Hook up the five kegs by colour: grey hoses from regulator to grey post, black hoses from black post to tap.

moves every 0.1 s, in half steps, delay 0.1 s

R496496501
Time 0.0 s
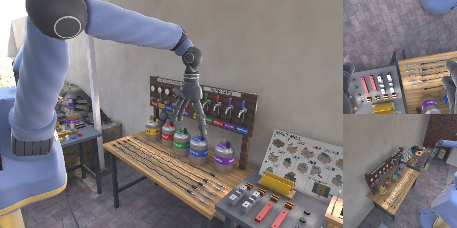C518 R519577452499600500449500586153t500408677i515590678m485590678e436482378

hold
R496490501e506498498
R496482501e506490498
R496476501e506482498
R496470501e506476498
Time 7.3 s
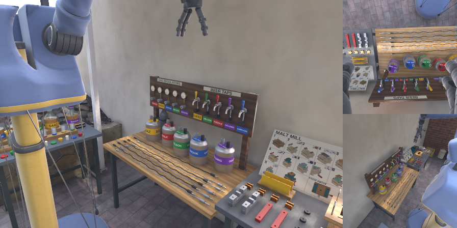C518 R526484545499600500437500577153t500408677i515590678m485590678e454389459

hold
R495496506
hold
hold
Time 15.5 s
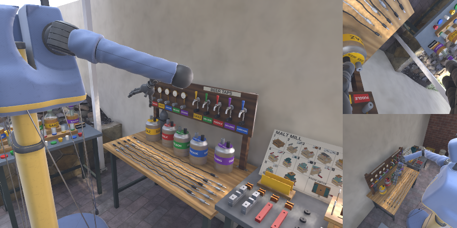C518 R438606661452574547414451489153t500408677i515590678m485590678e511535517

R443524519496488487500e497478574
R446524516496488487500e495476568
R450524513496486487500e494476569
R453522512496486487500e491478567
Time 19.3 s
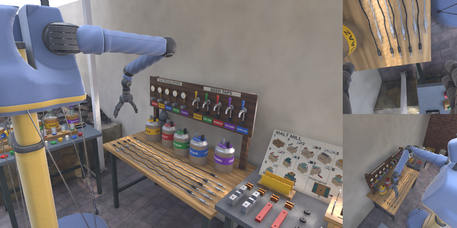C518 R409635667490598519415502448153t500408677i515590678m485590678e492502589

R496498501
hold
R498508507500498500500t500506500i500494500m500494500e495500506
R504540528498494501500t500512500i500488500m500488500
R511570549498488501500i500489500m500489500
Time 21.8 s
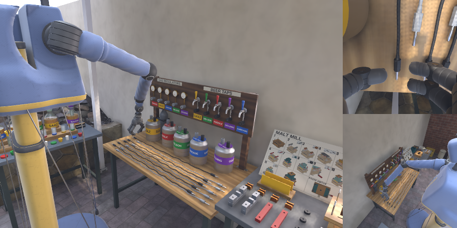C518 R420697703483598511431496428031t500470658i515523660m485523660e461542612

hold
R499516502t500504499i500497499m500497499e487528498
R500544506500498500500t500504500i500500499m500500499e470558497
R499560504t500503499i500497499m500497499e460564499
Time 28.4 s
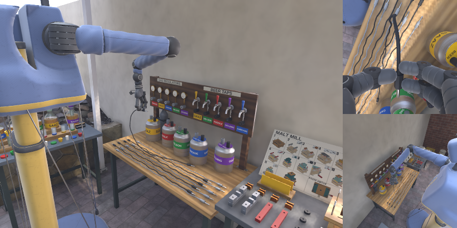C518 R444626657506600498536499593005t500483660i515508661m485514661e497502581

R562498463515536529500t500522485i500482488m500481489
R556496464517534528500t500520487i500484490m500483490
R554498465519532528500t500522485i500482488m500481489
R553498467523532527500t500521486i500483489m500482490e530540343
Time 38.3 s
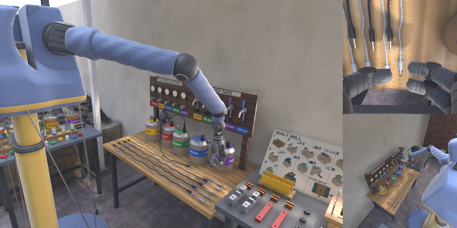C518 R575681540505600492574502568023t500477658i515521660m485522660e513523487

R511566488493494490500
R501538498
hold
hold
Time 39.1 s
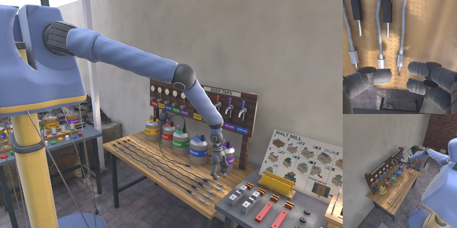C518 R579697535514598484569502572023t500477658i515521660m485522660e511533495

R499540504
R499540502499502498500
R504528507499502498500
R510514514
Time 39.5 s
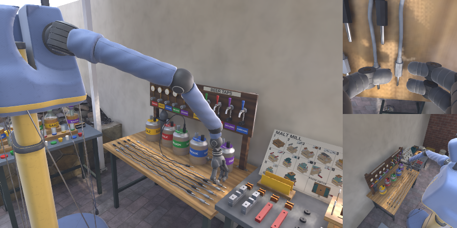C518 R580706536514598484570502571023t500477658i515521660m485522660e510540502

R516502520
R516498520
R500498515503500495500
R481498508506500492500
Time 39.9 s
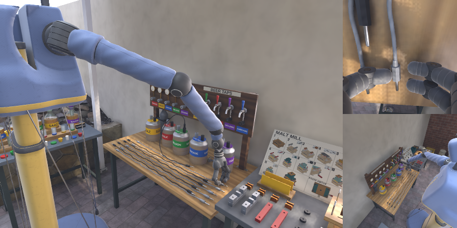C518 R583708540514598484570502571023t500477658i515521660m485522660e508545508

R482502501507500494500
R490506501
R496504501
hold
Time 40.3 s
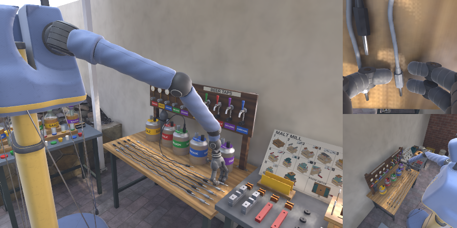C518 R581710541517598487570497571023t500477658i515521660m485522660e508544504

Ri500501500
R498496499
hold
hold
hold
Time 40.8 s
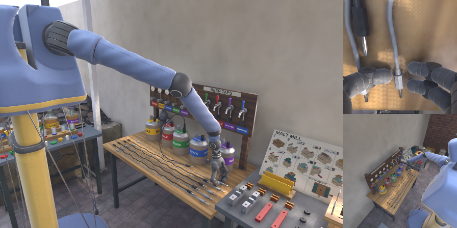C518 R581710541517598487570497571023t500477658i515521660m485522660e508544504

R498496499
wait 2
Rt500503500i500497500m500497500
R498494499t500505500i500495500m500495500
Rm500495500
Rt500504500i500495500m500495500
Ri500495500m500495500
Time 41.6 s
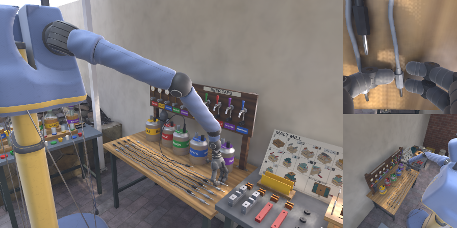C518 R581710541517598487570497571015t500481658i515518660m485518660e508544503

Rt500503500i500495500m500495500
Rt500498500i500495500m500495500
Ri500495500m500501500
Ri500495500
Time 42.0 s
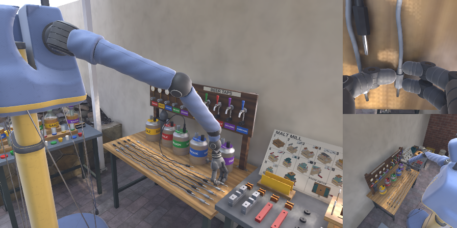C518 R581710541517598487570497571009t500482658i515512660m485514661e508544503

Ri500495500
Ri500495500
Rt500509497i500495497m500493497
Rt500518490i500489492m500485492
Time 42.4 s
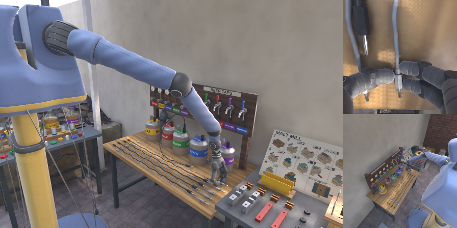C518 R581710541517598487570497571010t500480658i515507660m485515660e508544503

Rt500525484i500483487m500479488
hold
Rt500524484i500481488
R498500501t500525483m500481490
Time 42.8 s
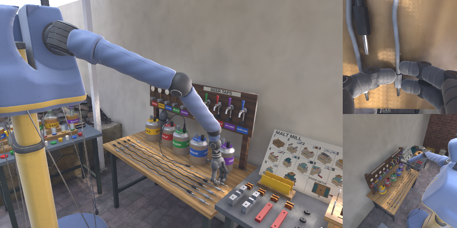C518 R581709541517598487570497571006t500482659i515507660m485513658e508544503

Rm500481491
Rt500526482i500481487
hold
hold
R496466501e507482496
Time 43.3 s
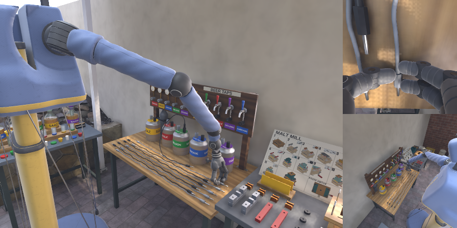C518 R581709541517598487570497571005t500482660i515507661m485512658e508544504

R494430502502502499500e518452476
R487404506505506503500t500526481i500480486m500480490
R469392514509512508500
R444398527515524516500
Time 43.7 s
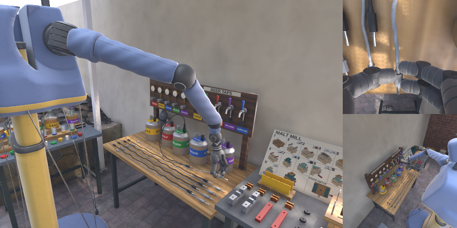C518 R579694542516598489573496569005t500483661i515507661m485512659e511533496

R422412540523536522500e498462438
R414422547528542523500e491470430
R410426548532542522500e486480419
R408426549535542519500
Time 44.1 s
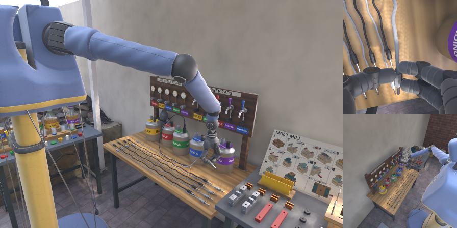C518 R562675551502600505589496546005t500482661i515507661m485512659e511522479

R406426547536542516500
R403428546538540514500
R404426548539542511500e456492396
R404428548540542509500e454490403
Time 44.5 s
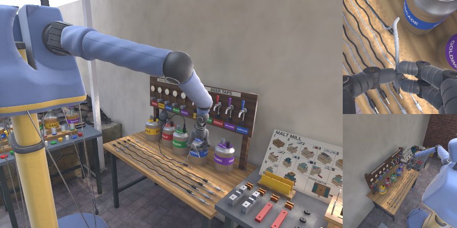C518 R542660562498595531599498515005t500482661i515506661m485512659e504519455

R404428550541540504500e455488411
R401430553542540502500
R404432556541540498500
R410438563543542496500
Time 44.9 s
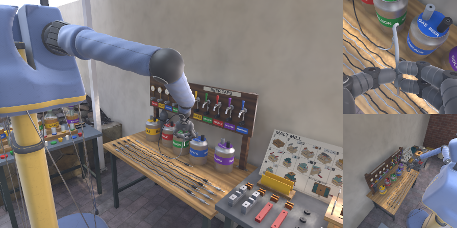C518 R522644574510583555599500483005t500482661i515506661m485512659e494516436

R417446571541542492500
R429458578538540488500
R445468581536538487500e510566539
R457478580531534486500e514584561
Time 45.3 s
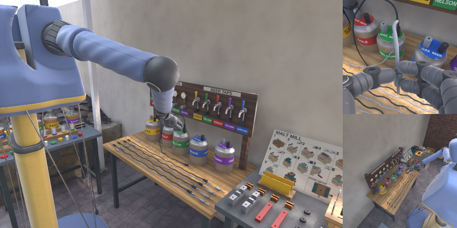C518 R506633590534564569589502455005t500482661i515506661m485512659e491523432

R467488579527530486500e512602574
R475496576525528484500e506618588
R481500577522528483500e499628601
R490504576518526484500e490626607
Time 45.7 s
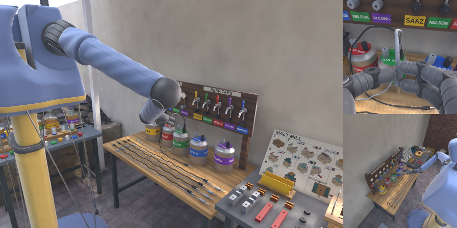C518 R501630607554547570578504437005t500482661i515506661m485512659e494543448

R493504580518524484500e482624614
R500506584516524483500e474620621
R513510590514524483500e471608626
R526514601512522484500e460604623
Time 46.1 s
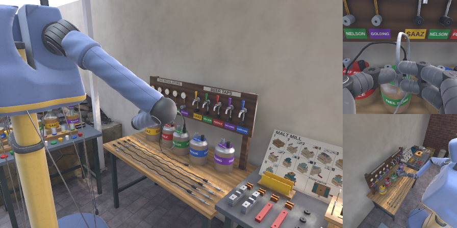C518 R502631625570532564566505425005t500482661i515506661m485512659e491568472

R542514598509516489500e459584592
R553516584506510492500e475548570
R553514565e495516554
R544510549e505500536
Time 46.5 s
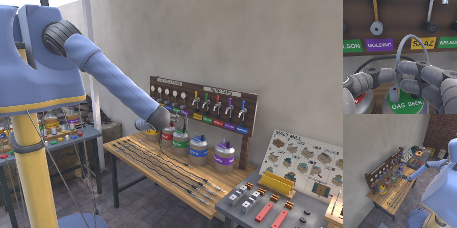C518 R513634645578523559559505420005t500482661i515506661m485512659e484584493

R525506528e506496519
R505500509500500500500
hold
hold
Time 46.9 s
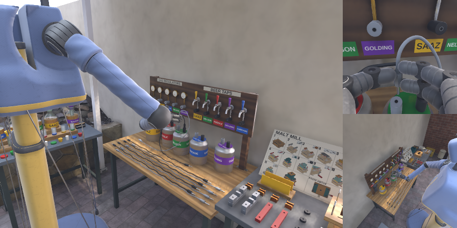C518 R518636650578523558559505419005t500482661i515506661m485512659e485584499

hold
hold
hold
R497498503
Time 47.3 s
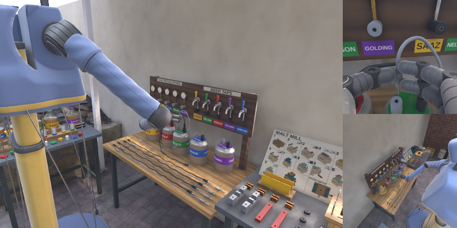C518 R518636650578523558559505419005t500482661i515506661m485512659e485584499

hold
hold
hold
R496512501497500505500
R495524504495500510500
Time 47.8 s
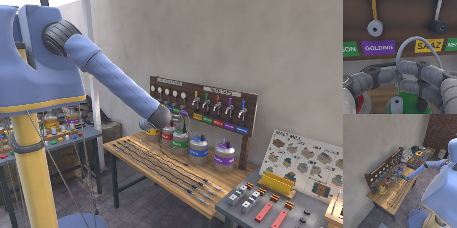C518 R518636650578523558559505419005t500482661i515506661m485512659e485585499

R496522501
R498514501499500502500
R498510501
R496508499e502496499
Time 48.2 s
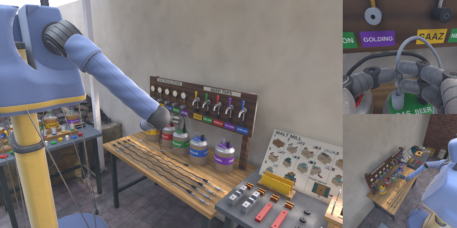C518 R517641650577528557558506419005t500482661i515506661m485512659e484585498

R496504499
hold
hold
hold
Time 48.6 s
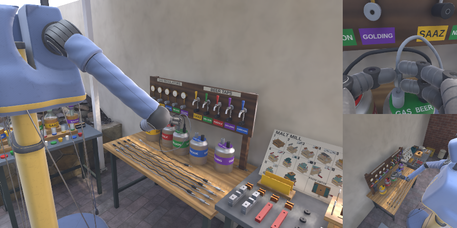C518 R517643650577528557558506419005t500482661i515506661m485512659e484585499

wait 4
R496504499
R496512499
R496518499
R498524499t500526480i500477484m500488495
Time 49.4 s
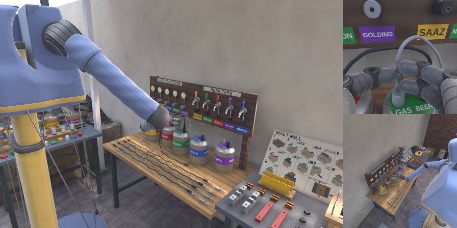C518 R517644650577528558559506419000t500484660i515508662m485502654e483586499

R499528498
R499528496t500526480i500475484m500493497
R498528494e498504501
R501518496e502500501
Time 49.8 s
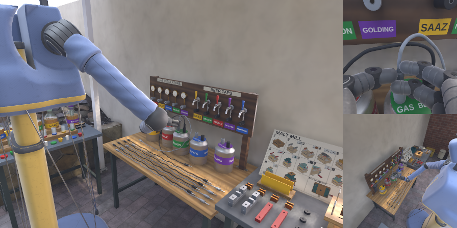C518 R517648651577528558559507419000t500485660i515509662m485497653e482588500

hold
hold
R501508496
R501502496
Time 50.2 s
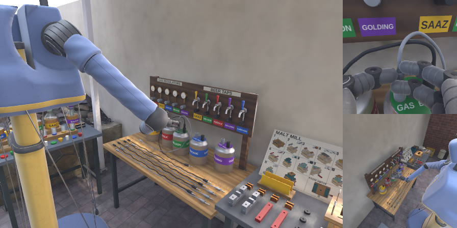C518 R517648651577527558559507419000t500485660i515509662m485497653e482588500

hold
hold
R501500496t500524482i500478486m500496497
R501498496t500512491i500492492m500507502
R501494496t500498498i500507497m500518505
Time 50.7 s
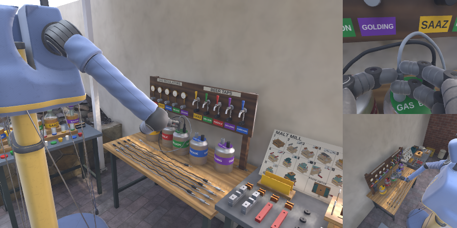C518 R517648651577528558559507419000t500485661i515508662m485497653e482588500

R499490498t500493498i500513498m500518505
R499482498t500492498i500514499m500520505
R499472498t500492499i500510501m500517505
R496468501t500497500i500503501m500509502e511484495
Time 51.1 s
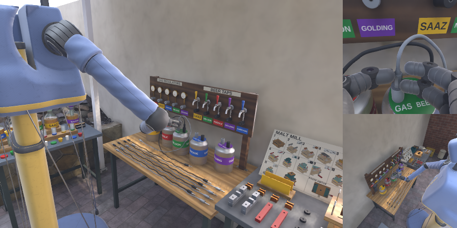C518 R517647650577528557558506419015t500479659i515518659m485514658e483587499

R496470501m500503501e511484497
R498480501t500502500m500499500
hold
R498496501t500501500
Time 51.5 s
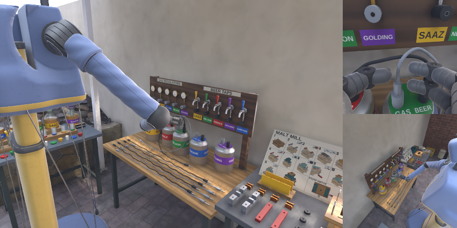C518 R517642650577528557558506419024t500476658i515522660m485522660e484585498

hold
R491498497
R464496477
R432494456500498500500e489508472
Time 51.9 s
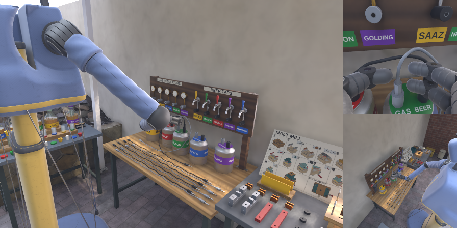C518 R516641649577528557558506419023t500477658i515522660m485522660e484585498

R409492440499494502500e492502452
R401490436495488506500e498490438
R419492447491478511500e520456421
R444494467486468515500e542420412
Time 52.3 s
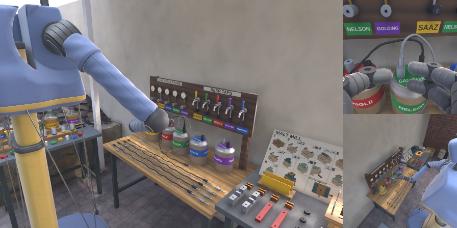C518 R497640636571533562564506424023t500477658i515521660m485522660e482585488

R457494475482464516500e551400412
R462496478480464516500e545396422
R465494479478464517500e542396433
R465494481477462515500e538400447
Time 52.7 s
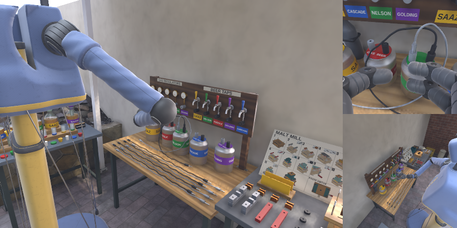C518 R488640631550549572580505441023t500477658i515521660m485522660e491568472

R465494479475460514500e536404460
R465494479473458514500e535410477
R462496478469454514500e536416495
R456496480464448511500e537424520
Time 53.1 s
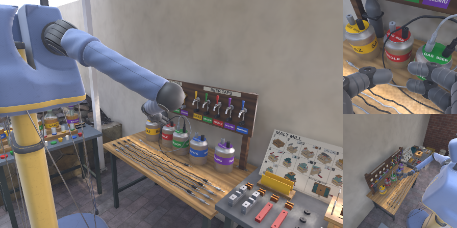C518 R479640627524565572594504466023t500477658i515521660m485522660e498550465

R454498485460446506500e539440545
R454500493459444502500
R456504501458444498500
R460506512458446494500
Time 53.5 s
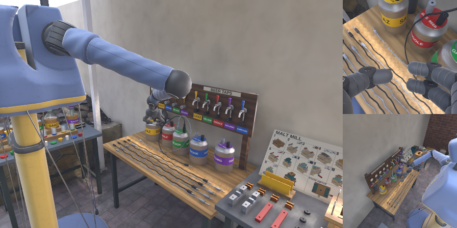C518 R469641623496583556600501505023t500477658i515521660m485522660e506538474

R461510522460446491500
R463514530461448487500
R465514536463448482500
R464516540466448479500
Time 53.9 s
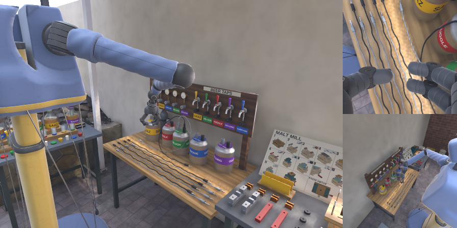C518 R461645628487595528590500543023t500477658i515521660m485522660e512534503

R464518540470450478500
R462520541474450475500
R463520543477448471500
R459522544479444471500
